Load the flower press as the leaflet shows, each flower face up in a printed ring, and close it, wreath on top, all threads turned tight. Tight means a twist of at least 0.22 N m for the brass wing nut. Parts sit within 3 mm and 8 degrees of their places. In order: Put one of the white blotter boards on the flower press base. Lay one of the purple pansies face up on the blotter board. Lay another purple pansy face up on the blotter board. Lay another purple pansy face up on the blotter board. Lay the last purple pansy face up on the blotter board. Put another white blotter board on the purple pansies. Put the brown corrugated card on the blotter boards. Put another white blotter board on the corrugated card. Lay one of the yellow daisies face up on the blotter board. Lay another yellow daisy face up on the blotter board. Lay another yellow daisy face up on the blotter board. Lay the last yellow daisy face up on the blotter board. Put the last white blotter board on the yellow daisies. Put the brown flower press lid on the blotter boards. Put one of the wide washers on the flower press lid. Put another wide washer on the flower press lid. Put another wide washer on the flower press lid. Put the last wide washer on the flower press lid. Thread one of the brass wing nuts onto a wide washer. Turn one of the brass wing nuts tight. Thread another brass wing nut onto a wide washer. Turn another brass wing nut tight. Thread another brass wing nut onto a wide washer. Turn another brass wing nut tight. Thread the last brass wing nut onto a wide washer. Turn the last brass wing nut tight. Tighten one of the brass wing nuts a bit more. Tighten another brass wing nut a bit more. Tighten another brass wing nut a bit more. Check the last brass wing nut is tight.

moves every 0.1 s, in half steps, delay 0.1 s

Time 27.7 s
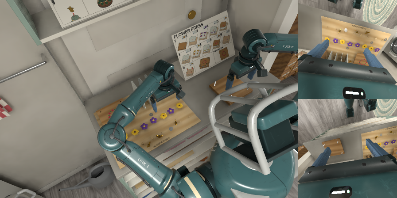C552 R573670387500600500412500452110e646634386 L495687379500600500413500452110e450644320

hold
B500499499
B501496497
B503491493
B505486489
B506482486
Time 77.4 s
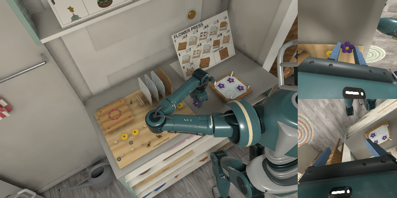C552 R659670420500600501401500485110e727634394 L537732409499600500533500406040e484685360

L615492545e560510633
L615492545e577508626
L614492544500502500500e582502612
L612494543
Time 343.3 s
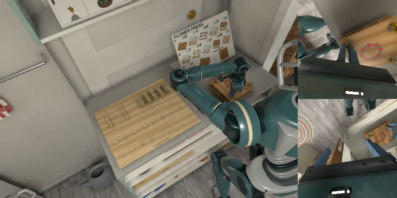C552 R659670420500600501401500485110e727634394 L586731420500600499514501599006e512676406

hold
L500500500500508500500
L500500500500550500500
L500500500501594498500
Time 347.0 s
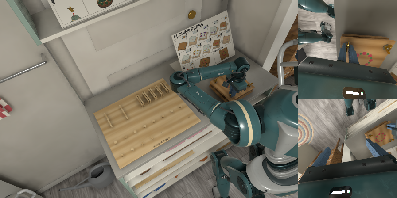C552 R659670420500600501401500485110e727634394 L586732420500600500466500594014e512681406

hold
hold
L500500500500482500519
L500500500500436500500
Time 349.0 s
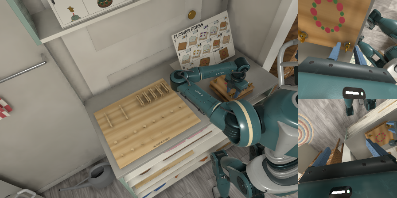C552 R659670420500600501401500485110e727634394 L586732420500600500560500420041e512679406

L500500500499382502500
L500500500499382502500
L500500500500382500500e503490500
L500500500500382500500
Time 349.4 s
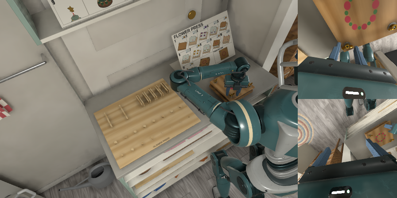C552 R659670420500600501401500485110e727634394 L586732420500600499600500496041e512679406

L500500500500382500500
L500500500499380502500
L500500500499382502483
L500500500500384500500
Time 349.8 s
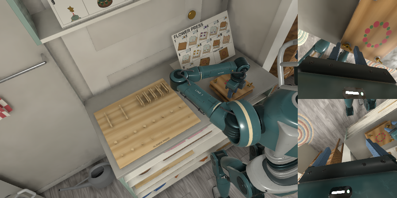C552 R659670420500600501401500485110e727634394 L586732420500600500565500576041e512677406

L500500500500402500462
L500500500500448500500
L500500500500484500500
hold
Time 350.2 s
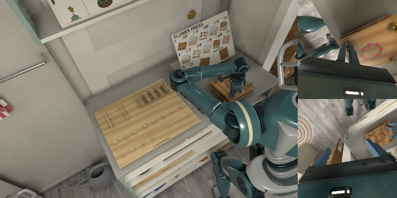C552 R659670420500600501401500485110e727634394 L586732420500600500515500599011e512677406

hold
hold
L500500500500518500500
L500500500500564500500e500496500
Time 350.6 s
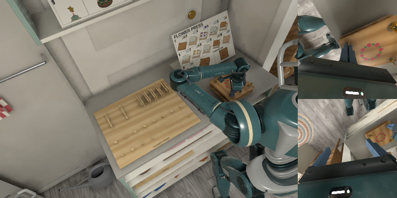C552 R659670420500600501401500485110e727634394 L586732420501600500516500599002e512677406

L500500500500602500500
L500500500500616500500
L500500500500618500500
L500500500500618500500
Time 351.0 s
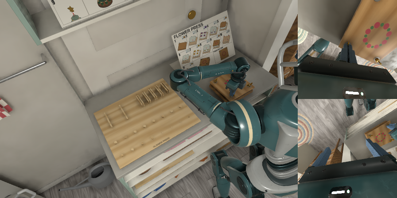C552 R659670420500600500401500485110e727634394 L586732419500600500578500562002e512678406

L500500500501618498500e498500499
L500500500501620498500
L500500500500618500500
L500500500500616500500
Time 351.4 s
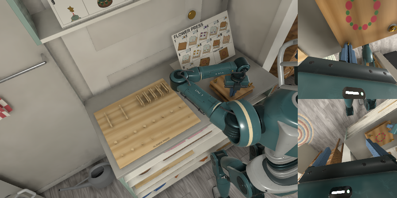C552 R659670420500600501401500485110e727634394 L586732419500600500599500488002e512678406

L500500500501620498500
L500500500501620498500e503498500
L500500500501620498500
L502500501501618498500
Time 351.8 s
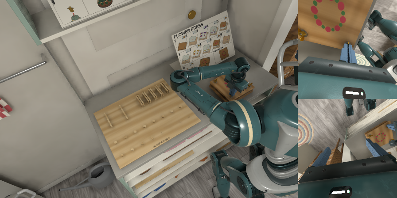C552 R659670420500600500401500485110e727634394 L586732420499600500553500415002e512679406

L502500501501618498500
L500500500500620497500
L500500500500618497500e500498497
L500500500498618499500
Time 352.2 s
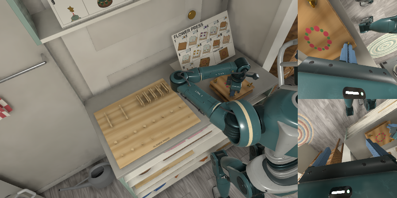C552 R659670420500600501401500485110e727634394 L586732420499600500457500409002e512680406

L501500498500618500500
L501500498500620500500
L501500498498618499500
L501500498498618499500e498500499
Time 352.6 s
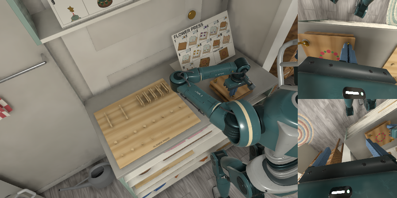C552 R659670420500600500401500485110e727634394 L586732420500600501403500476002e512680406

L500500500500620500500
L500500500500618500500
L500500500500618500500
L500500500500618500500
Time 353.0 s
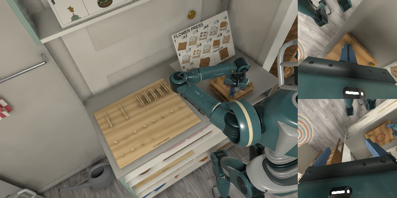C552 R659670420500600501401500485110e727634394 L586732420500600500421500561002e512681406

L500500500500600500500e499496502
L500500500500554500500
L500500500500516500500
hold
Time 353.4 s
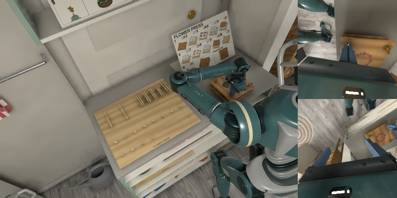C552 R659670420500600501401500485110e727634394 L586732420500600500466500594002e512681406

hold
L500500500500500500520
hold
hold
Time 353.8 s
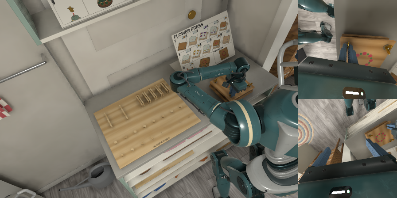C552 R659670420500600501401500485110e727634394 L586732420500600500466500594011e512681406

hold
L500500500500498500519
L500500500500464500500
L500500500500418500500
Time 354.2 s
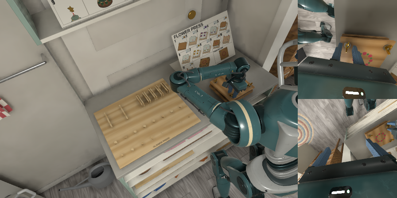C552 R659670420500600501401500485110e727634394 L586732420500600500466500594031e512681406

L498500499500390500500
L498500499500384500500
L500500500500380500500
L500500500500380500500e504494501
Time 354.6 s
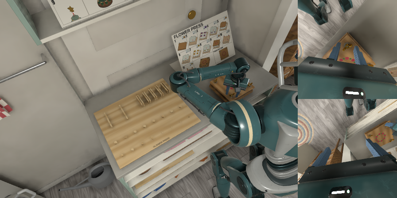C552 R659670420500600501401500485110e727634394 L586732419500600501407500537041e512681406

L500500500500382500500
L500500500498382499500
L500500500498382499500
L500500500500382500500
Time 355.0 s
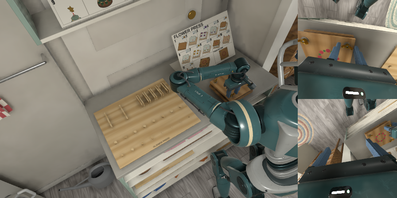C552 R659670420500600501401500485110e727634394 L586732420500600500413500450041e512680406

L500500500499384502500e502494501
L500500500500382500500
L500500500500382500500
L500500500500380500500
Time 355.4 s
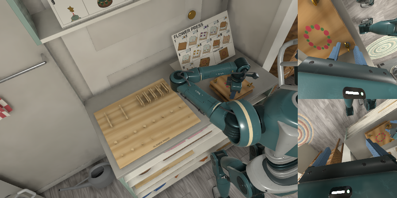C552 R659670420500600501401500485110e727634394 L586732420500600500483500401041e512680406

L500500500500380500500e498490499
L500500500500382500500
L500500500500382500500
L500500500500384500500
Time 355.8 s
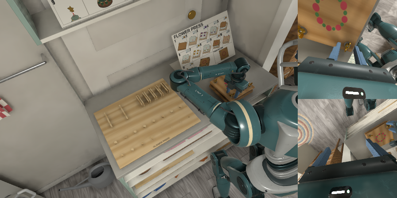C552 R659670420500600500401500485110e727634394 L586732419500600500567500426041e512678406

L500500500499384502500
L500500500499382502500
L500500500500382500500
L500500500500382500500
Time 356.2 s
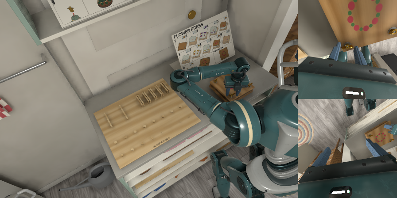C552 R659670420500600501401500485110e727634394 L586732420500600500600500505041e512678406

L500500500500382500500
L500500500500380500493e498492499
L500500500500382500500
L500500500500386500493
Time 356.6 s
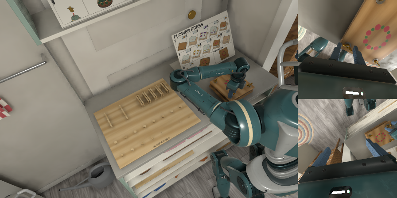C552 R659670420500600501401500485110e727634394 L586732420500600500559500581034e512678406

L500500500500418500500
L500500500500464500493
hold
L500500500498500499493
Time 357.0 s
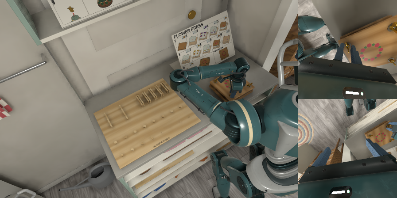C552 R659670420500600501401500485110e727634394 L586732420500600500514499599022e512677406

hold
L500500500500500500494
hold
L500500500500502500497
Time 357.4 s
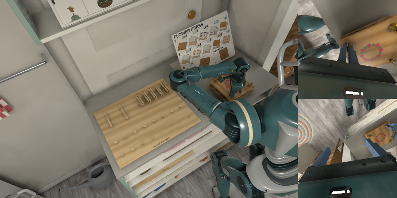C552 R659670420500600501401500485110e727634394 L586732420501600500514500599008e512678405

hold
L500500500500500500497
hold
hold
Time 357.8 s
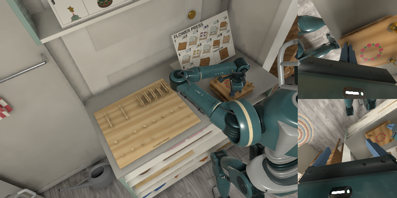C552 R659670420500600501401500485110e727634394 L586732420501600500514500599002e512678405

L500504500500500500504
L500508500
L500510500
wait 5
L500512500499546502500
L500512500499592502500e503498502
L500512500500610500500
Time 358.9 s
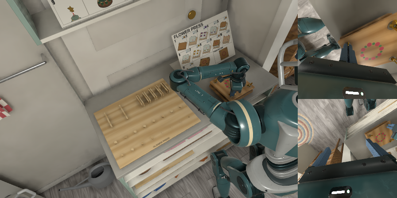C552 R659670420500600501401500485110e727634394 L586732420500600500527500596003e512678406

L500512500500610500500
L500512500500610500500
L500512500500610500500
L500512500500610500500
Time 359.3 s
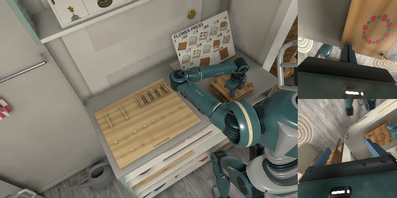C552 R659670420500600501401500485110e727634393 L586732420500600500584500555003e512678406

L500512500500612500500e502502501
L500512500500612500500
L500512500500612500500
L500512500500612500500
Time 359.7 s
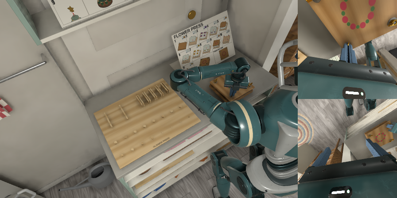C552 R659670420500600501401500485110e727634394 L586732420500600500594500466003e512678406

L500512500498612499500
L500512500498610499500
L500512500500612500500e500504500
L500512500501612498500e497502498
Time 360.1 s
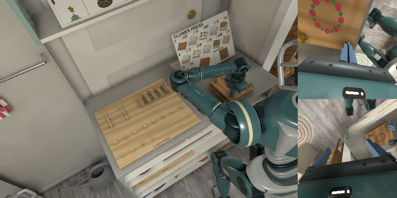C552 R659670420500600501401500485110e727634394 L586732420500600500539500408003e512679406

L500512500498612499500e498502499
L500512500498610499500
L500512500500610500500
L500512500500612500500
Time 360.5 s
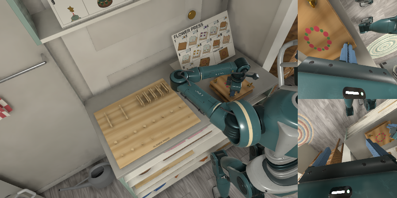C552 R659670420500600501401500485110e727634394 L586732420500600500459500409003e512679406

L500512500500614500500
L500512500500612500500
L500512500500610500500e500504500
L500512500500612500500
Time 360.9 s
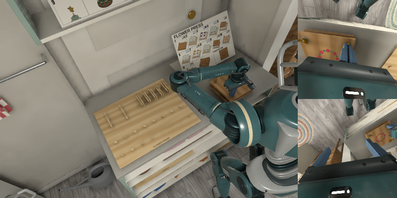C552 R659670420500600501401500485110e727634394 L586732420500600501408500460003e512680406

L500512500500612500500
L500512500500612500500
L500512500500612500500e499504502
L500512500500612500500
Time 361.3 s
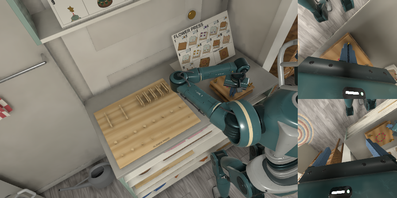C552 R659670420500600501401500485110e727634394 L586732420500600501413500549003e512680406

L500512500500604500500
L500512500498566499500
hold
hold
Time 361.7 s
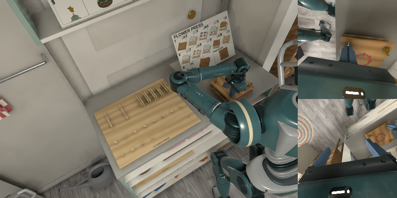C552 R659670420500600501401500485110e727634394 L586732420500600500464500593003e512680406

L500512500500502500500
hold
hold
hold
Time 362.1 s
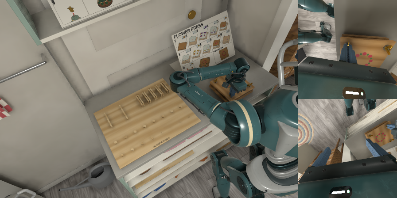C552 R659670420500600501401500485110e727634394 L586732420500600500466500594003e512680406

hold
L500508500
L500504500500500500520
L500502500
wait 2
L500500500500492500518
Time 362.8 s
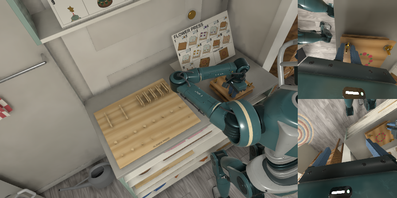C552 R659670420500600500401500485110e727634394 L586732420500600500466500594023e512680406

L500500500500450500500
L500498500498406499500e503492500
L500498500498386499500
L500500500499384502500
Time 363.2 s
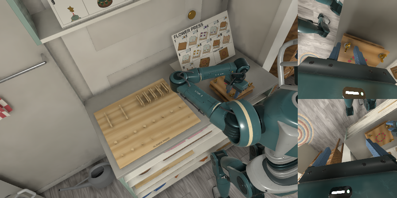C552 R659670420500600501401500485110e727634394 L586732420500600500435500576041e512680406

L500502500499384502500
L500500500500382500500
L500500500500382500500e498494499
L500500500500382500500
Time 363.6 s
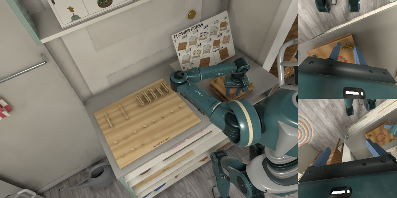C552 R659670420500600501401500485110e727633394 L586732420500600500400500497041e512679406

L500500500500380500500
L500500500500382500500
L500502500500384500500
L500500500500382500500e500496500
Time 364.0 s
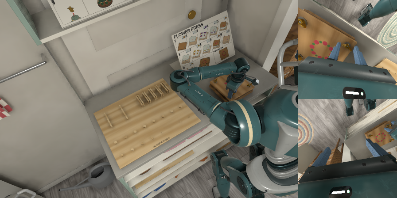C552 R659670420500600500401500485110e727634394 L586732420500600500439500420041e512679406

L500500500500382500500
L500500500500380500500
L500502500500380500500e498492499
L500500500500382500500
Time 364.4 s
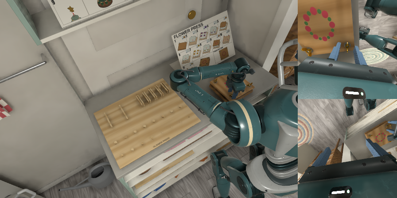C552 R659670420500600501401500485110e727634394 L586732420500600500524500403041e512678406

L500498500500382500500
L500498500500384500500
L500500500500382500500
L500502500498382499500
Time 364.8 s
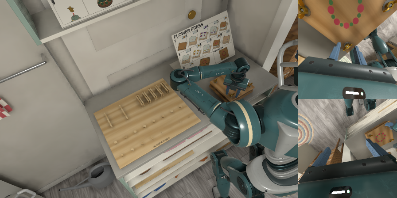C552 R659670420500600500401500485110e727634394 L586732420500600500591500458041e512677406

L500502500497382500500
L500500500499382502500e502490501
L500500500499384502500
L501500498500382500493
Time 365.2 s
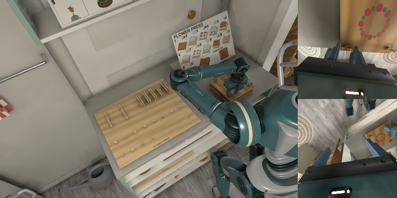C552 R659670420500600501401500485110e727634394 L586732420500600500590500544041e512676406

L500500500500382500500
L500500500500390500493
L500500500500432500493
L500500500500476500500
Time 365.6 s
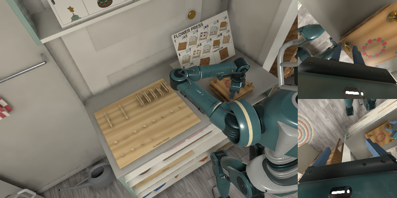C552 R659670420500600501401500485110e727634394 L586732420501600500524500597033e512676405

L500500500500496500493
hold
L500500500499500502493
hold
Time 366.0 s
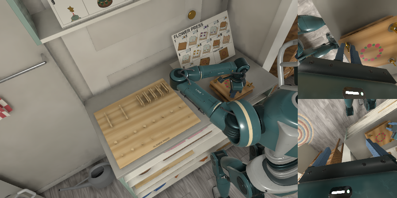C552 R659670420500600501401500485110e727634394 L586732420501600500514500599020e512676405

L500500500500502500495
hold
L500500500500500500497
hold
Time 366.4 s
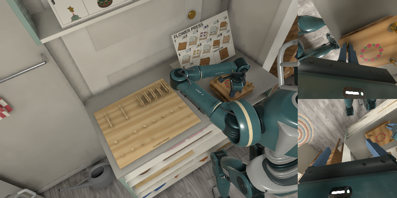C552 R659670420500600501401500485110e727634394 L586732420500600500514500599008e512675406

L500500500500500500497
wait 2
L500502500500500500504
L500506500
L500510500
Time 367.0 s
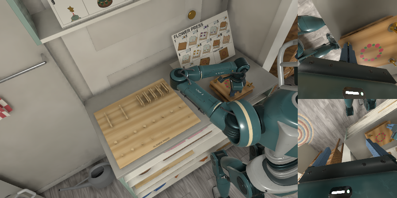C552 R659670420500600501401500485110e727634394 L586732420500600500514500599002e512675406

hold
L500512500
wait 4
L500512500500546500500
L500512500500592500500e502504501
L500512500498610499500e500502500
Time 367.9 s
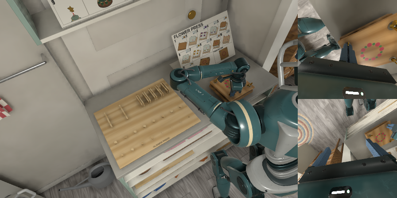C552 R659670420500600501401500485110e727634394 L586732420500600500526500596003e512676406

L500512500498612499500
L500512500500612500500
L500512500500612500500
L500512500500612500500
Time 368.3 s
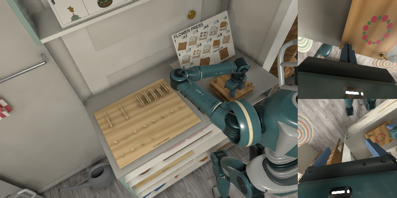C552 R659670420500600501401500485110e727634394 L586732420500600500583500556003e512676406

L500512500500608500500
L500512500500584500500e502504501
L500512500500556500500e500498500
L500512500500544500500e500502500
